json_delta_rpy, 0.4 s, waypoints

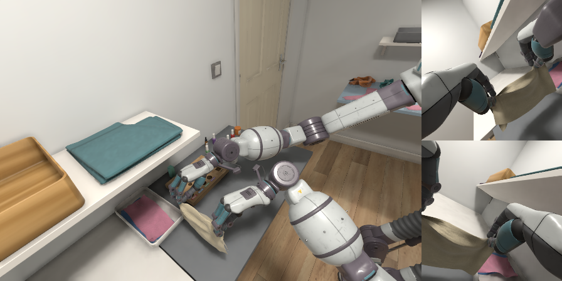R 913 188 174, 39 45 -81, 55 59 59, 0, tips 22 52 151, 30 68 154, 6 70 153. L 741 267 174, 40 39 -83, -58 -59 -56, 0, tips 22 -52 150, 29 -71 153, 6 -72 152. Base. Camera 628 605 755, 27 -78 -57, -96 -27 -9

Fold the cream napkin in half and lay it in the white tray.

{"right": {"position": {"x": 22.3, "y": 38.5, "z": 0.9}, "rotation": {"roll": 3.7, "pitch": -4.4, "yaw": -1.9}, "thumb": {"thumb_x": 1.4, "thumb_y": 8.6, "thumb_z": -3.0}, "index": {"index_x": 0.0, "index_y": -8.3, "index_z": -3.1}, "middle": {"middle_x": 0.1, "middle_y": 0.3, "middle_z": -0.8}}, "left": {"position": {"x": 20.7, "y": 33.5, "z": 1.7}, "rotation": {"roll": 3.9, "pitch": -3.5, "yaw": 0.0}, "thumb": {"thumb_x": 0.3, "thumb_y": -5.4, "thumb_z": -2.0}, "index": {"index_x": -0.2, "index_y": 5.4, "index_z": -2.0}, "middle": {"middle_x": 0.0, "middle_y": -0.2, "middle_z": -0.2}}, "base": {"forward": 0.1, "left": 0.0, "turn_left": 0.0}}
